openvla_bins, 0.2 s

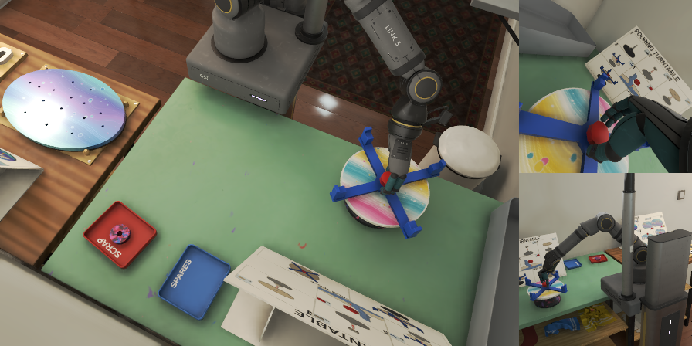R 284 14 839, -3 48 88, -24 85 -47, 41, tips 12 11 105, 17 65 105, 3 64 106. Base. Camera 851, 3 -47 -88

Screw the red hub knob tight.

129 128 128 131 93 61 142 129 130 128 128 128 128 128 128 128 128 128 128
